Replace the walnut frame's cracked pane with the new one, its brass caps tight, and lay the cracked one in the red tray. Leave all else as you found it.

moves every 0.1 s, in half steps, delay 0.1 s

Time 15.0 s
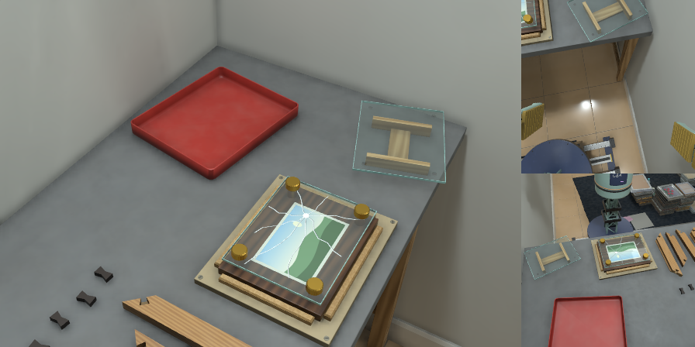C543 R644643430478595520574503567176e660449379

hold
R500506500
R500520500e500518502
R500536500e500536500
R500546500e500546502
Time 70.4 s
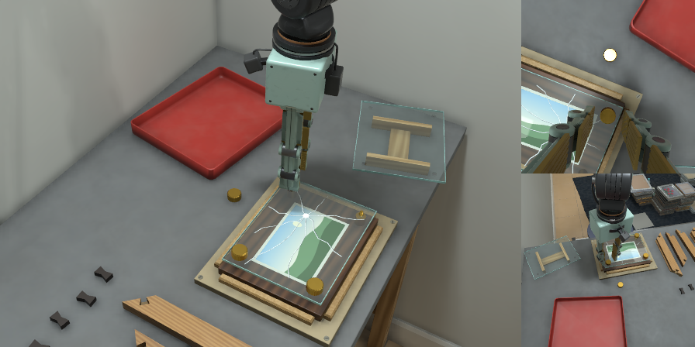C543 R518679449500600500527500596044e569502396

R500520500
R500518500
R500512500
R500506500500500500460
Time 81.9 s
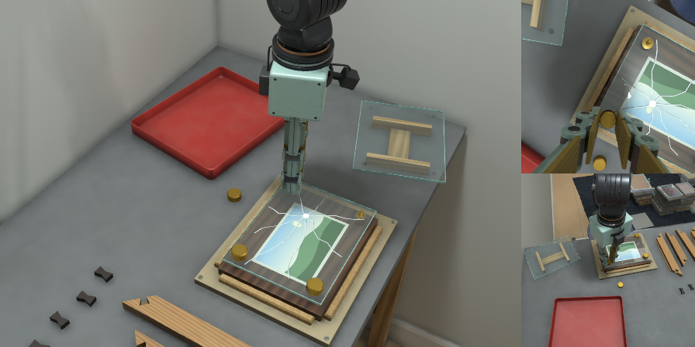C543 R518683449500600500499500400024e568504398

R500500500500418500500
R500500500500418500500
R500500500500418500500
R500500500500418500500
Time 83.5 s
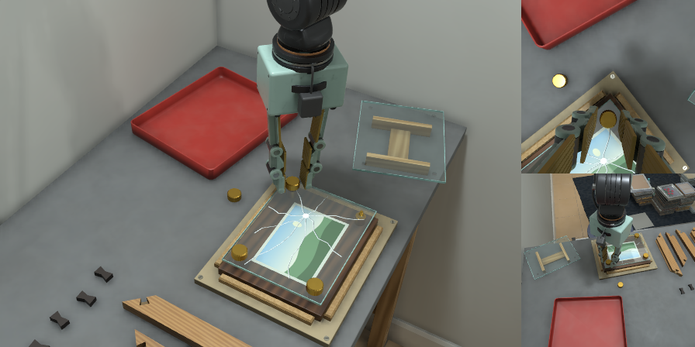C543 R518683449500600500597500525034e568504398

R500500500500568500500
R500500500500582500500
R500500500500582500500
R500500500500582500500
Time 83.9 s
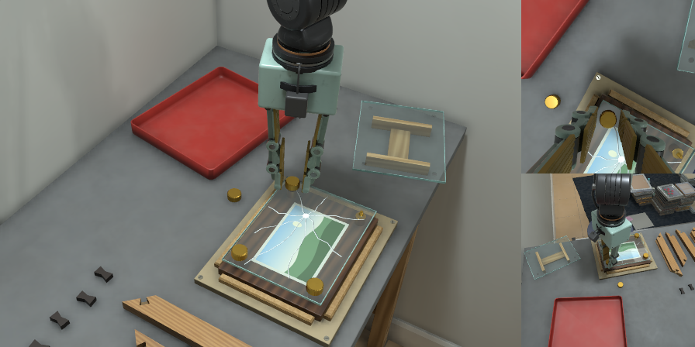C543 R518683449500600500595500470034e568504398

R500500500500582500500
R500500500500582500500
R500500500500582500500
R500500500500582500500
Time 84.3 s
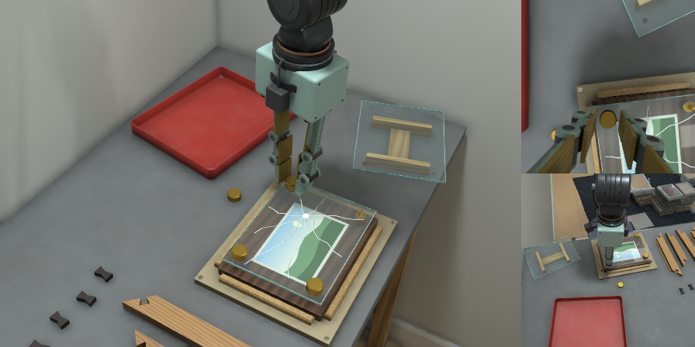C543 R518683449500600500566500425034e568504398

R500500500500582500500
R500500500500582500500
R500500500500582500500
R500500500500582500500
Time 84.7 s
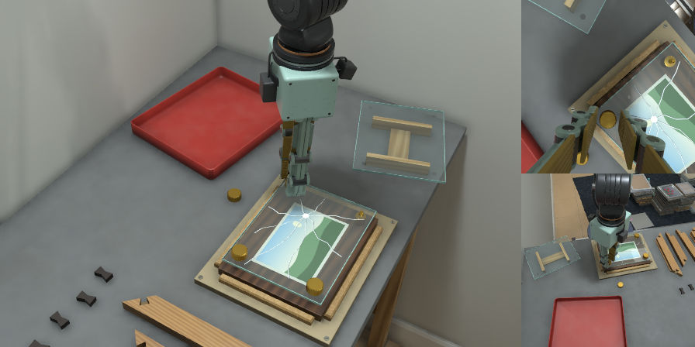C543 R518683449500600500503500400034e568504398

R498500500500582500500
R498500500500582500500
R500500500500580500500
R500500500500580500500
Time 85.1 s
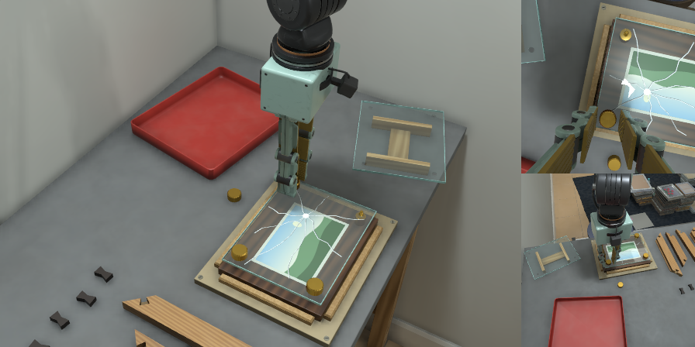C543 R518683449500600500445500417034e568504397

R500500500500582500500
R500500500500582500500
R500500500500582500500
R500498500500582500500
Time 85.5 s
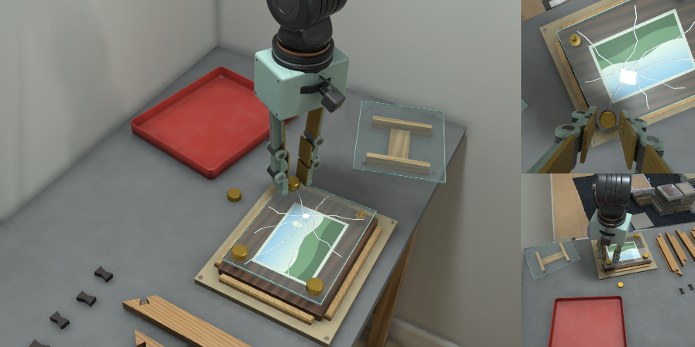C543 R518683449500600500407500464034e568504397

R500500500500582500500
R500500500500582500500
R500500500500582500500
R500500500500582500500
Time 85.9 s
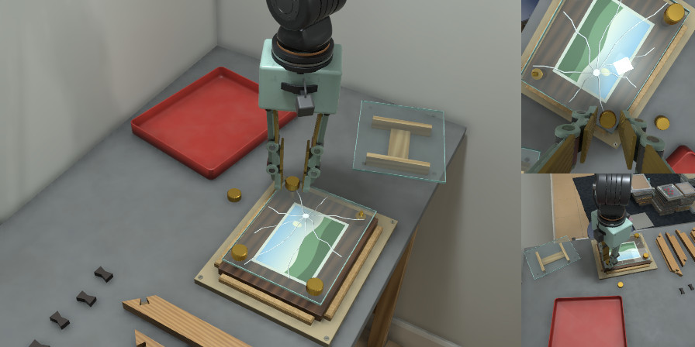C543 R518683449500600500403500525034e568504397

R500500500500582500500
R500500500500582500500
R500500500500580500500
R500500500500580500500
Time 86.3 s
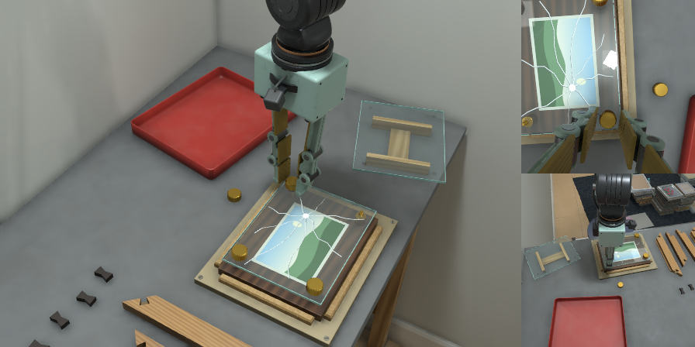C543 R518683449500600500435500576034e568504397

R500500500500582500500
R500500500500582500500
R500500500500582500500
R500500500500582500500
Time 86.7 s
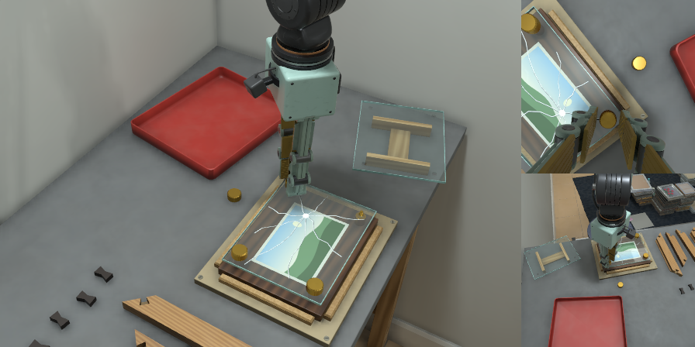C543 R518683449500600500491500600034e568504398

R500500500500576500466
R500500500500548500500
hold
hold
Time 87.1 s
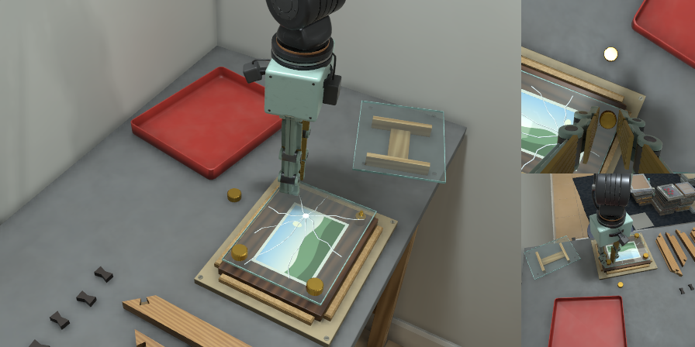C543 R518683449500600500528500596025e568504398

hold
hold
hold
hold
R500500500500466500500
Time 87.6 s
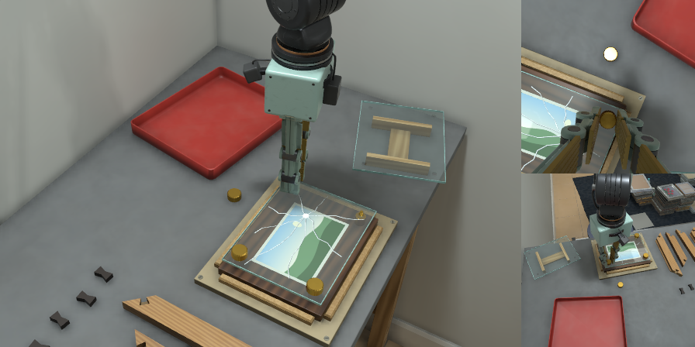C543 R518683449500600500527500596024e568504398

R500500500500432500500
R500500500500418500500
R500500500500418500500
R500500500500418500500
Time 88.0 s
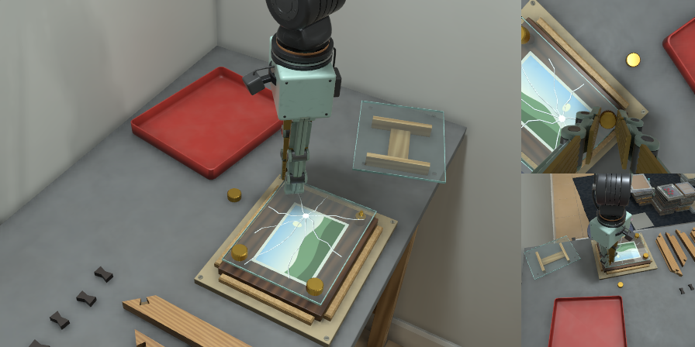C543 R518683449500600500472500596024e568504398

R500500500500418500500
R500500500500418500500
R500500500500418500500
R500500500500418500500
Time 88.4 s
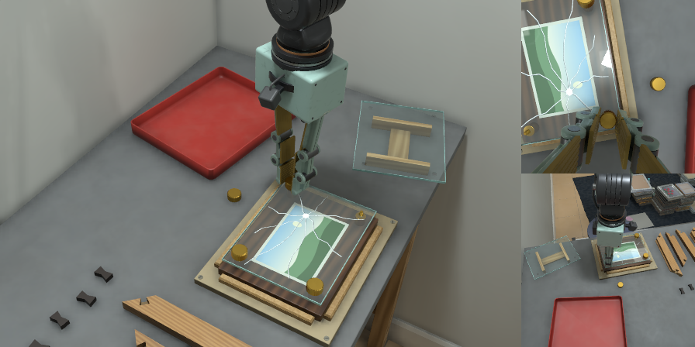C543 R518683448500600500422500562024e568504397

R500500500500418500500
R500500500500418500500
R500500502500418500500
R500500502500418500500
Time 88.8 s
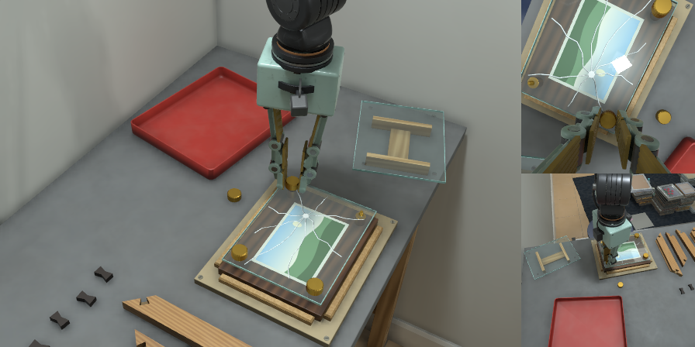C543 R518683448500600500400500506024e568504397

R500500502500418500500
R500500500500418500500
R500500500500418500500
R500500500500418500500
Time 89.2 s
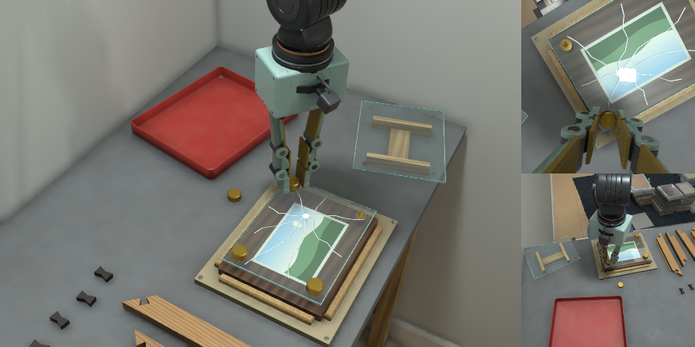C543 R518683448500600500415500447024e568504397

R500500502500418500500
R498500500500418500500
R498500500500418500500
R498500500500418500500
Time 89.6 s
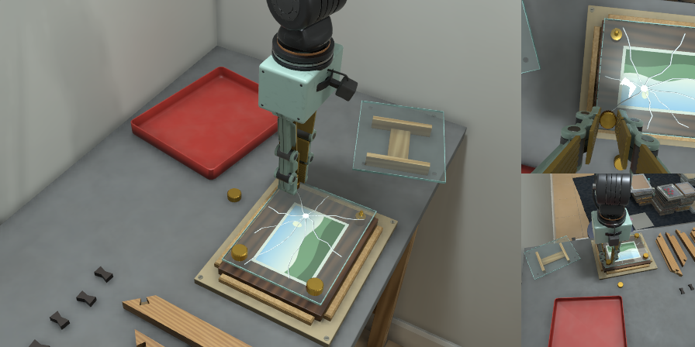C543 R518683449500600500461500408024e568504397

R500500500500418500500
R500500500500418500500
R498500500498418500500
R498500500498418500500
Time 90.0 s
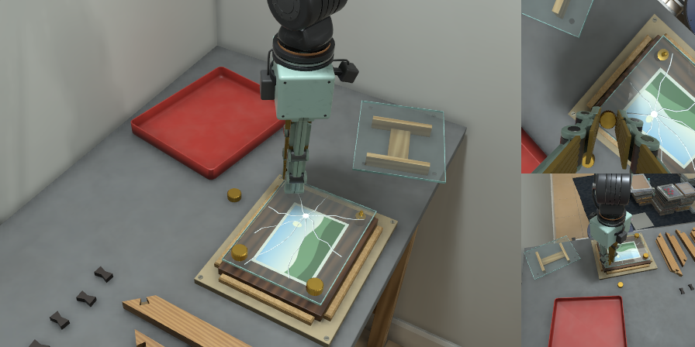C543 R518683449500600500522500402024e568504398

R498500500500418500500
R500500500500418500500
R500500500500418500500
R500500500500418502500
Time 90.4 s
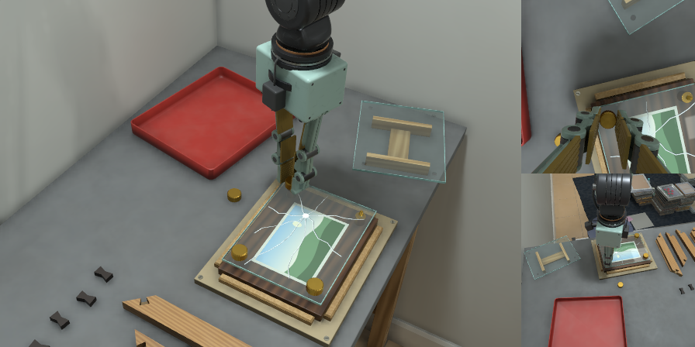C543 R518683449501600500569500428024e568504397

R500500498500418500500
R500500498500418500500
R500500498500418500500
R500500500498418500500
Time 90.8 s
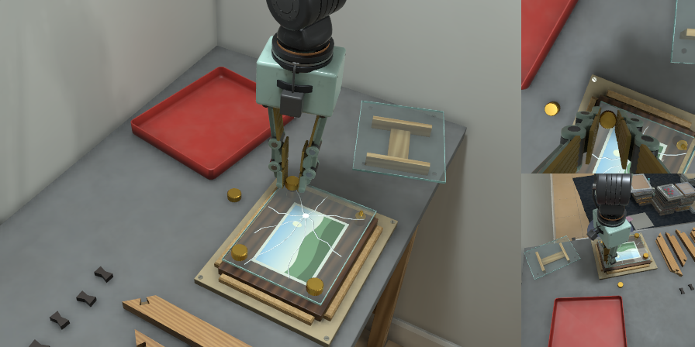C543 R518683449500600500599500488024e568504397

R500500500500424500510
R500500500500452500500
hold
hold
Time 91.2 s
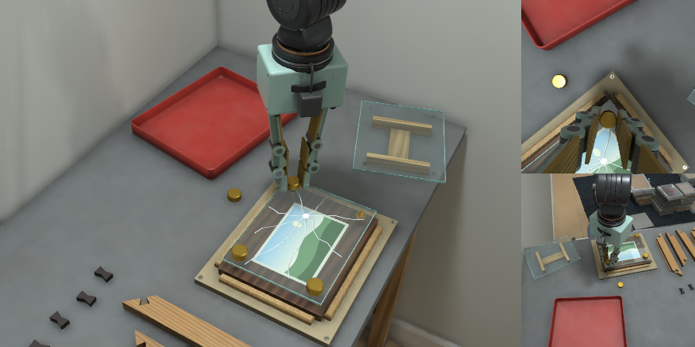C543 R518683449500600500597500525034e568504397

hold
hold
R500500500500534500500
R500500500500568500500
R500500500500582500500
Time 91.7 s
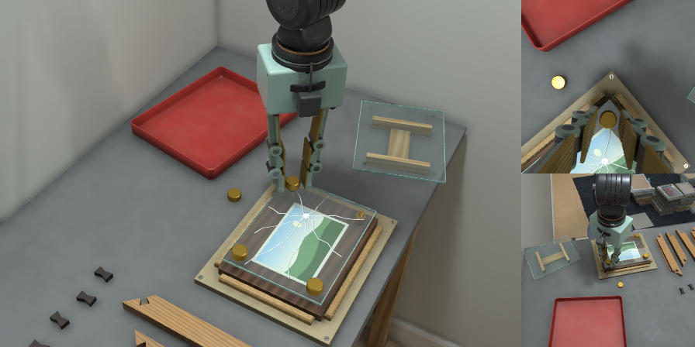C543 R518683449500600500600500508034e568504397

R500500500500582500500
R500500500500582500500
R500500500500582500500
R500500500500582500500
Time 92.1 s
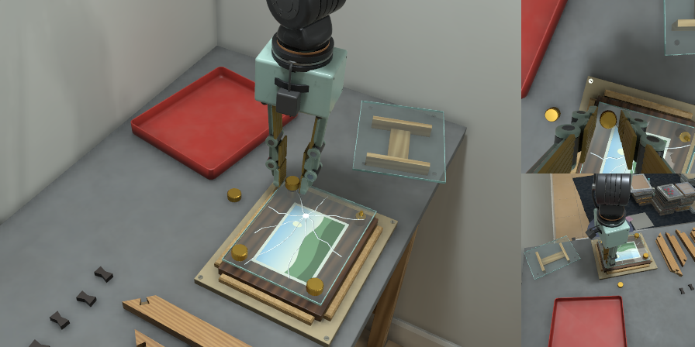C543 R518683449500600500586500449034e568504398

R500500498500582500500
R500500498500582500500
R500500500500582500500
R500500502500582500500
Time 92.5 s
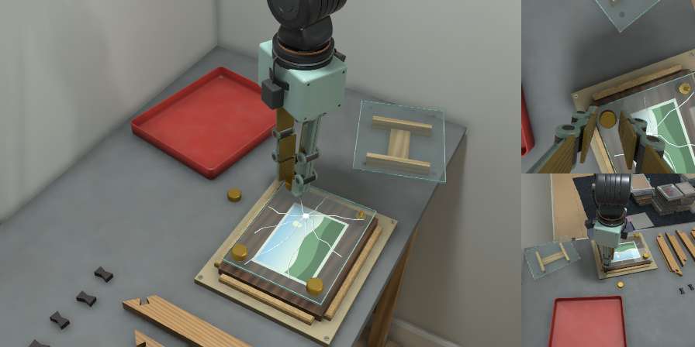C543 R518683448500600500541500409034e568504398

R500500500500582500500
R500500500500582500500
R500500500500582500500
R500500500500582500500
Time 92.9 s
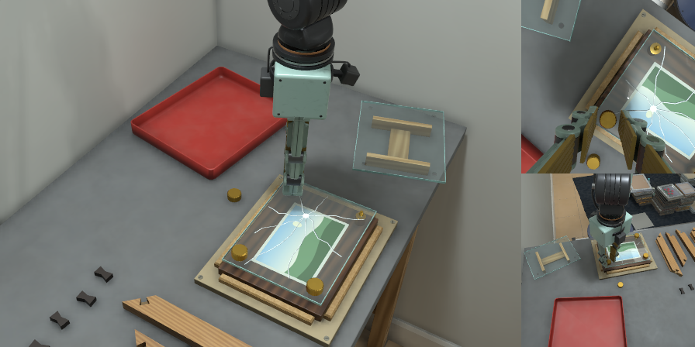C543 R518683449500600500480500402034e568504398

R500500500500582500500
R498500500500582500500
R498500500500582500500
R500500500500582498500
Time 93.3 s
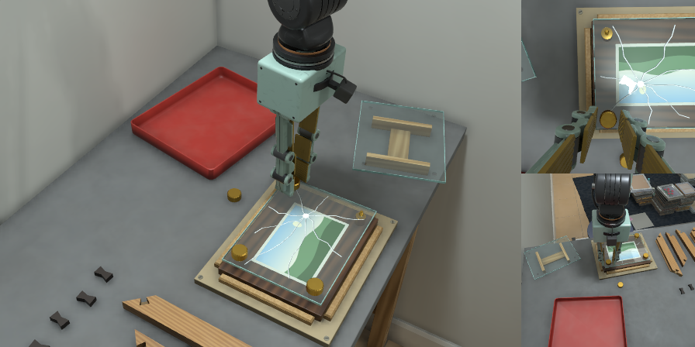C543 R518683449500600500433500426034e568504398

R500500500500582500500
R500500500500582500500
R502498500500582500500
R500500500500582500500
